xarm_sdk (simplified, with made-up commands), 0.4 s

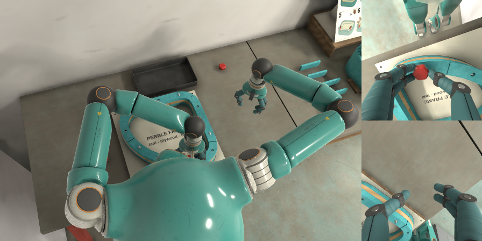R 378 -399 139, 0 -1 -100, -61 -79 0, 48, tips 0 -33 145, 12 32 147, -12 32 146. L 231 -120 97, 0 -1 -100, 29 96 -1, 23, tips 0 21 145, 12 -19 146, -12 -20 147. Base. Camera -299 106 1325, 49 -16 -86, -25 -97 4
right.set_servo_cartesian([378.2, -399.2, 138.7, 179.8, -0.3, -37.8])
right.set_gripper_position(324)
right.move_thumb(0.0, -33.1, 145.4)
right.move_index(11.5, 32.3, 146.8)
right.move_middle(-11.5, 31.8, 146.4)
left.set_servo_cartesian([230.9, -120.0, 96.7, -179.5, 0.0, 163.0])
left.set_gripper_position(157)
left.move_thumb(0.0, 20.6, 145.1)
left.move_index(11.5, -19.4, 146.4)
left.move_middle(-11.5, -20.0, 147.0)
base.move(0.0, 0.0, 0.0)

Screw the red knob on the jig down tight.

right.set_servo_cartesian([378.1, -399.1, 138.8, 179.8, -0.3, -37.8])
right.set_gripper_position(325)
right.move_thumb(0.0, -33.4, 145.4)
right.move_index(11.5, 32.4, 146.7)
right.move_middle(-11.5, 31.4, 146.3)
left.set_servo_cartesian([229.8, -119.8, 96.8, -179.5, -0.4, 197.1])
left.set_gripper_position(229)
left.move_thumb(0.0, 26.2, 145.2)
left.move_index(11.5, -25.5, 146.4)
left.move_middle(-11.5, -26.4, 146.6)
base.move(-0.1, -0.2, 0.0)
